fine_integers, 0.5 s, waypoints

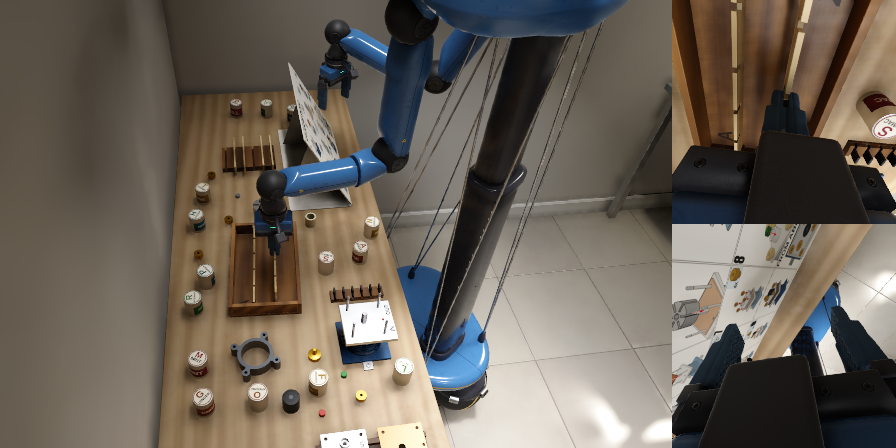R 460 26 1045, 0 0 -100, 0 -100 0, 94. L 200 517 917, 0 0 -100, -66 -76 0, 4. Base. Camera -567 1162 2017, 46 -53 -71, -72 -69 5
46013,2583,104541,31413,-1,-5,9400,20007,51682,91656,-29408,10972,-11,374,0,0,0

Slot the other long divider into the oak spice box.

46009,2579,104536,31414,-1,-3,9400,20019,51628,88794,-29387,10964,-10,0,-11,3,2
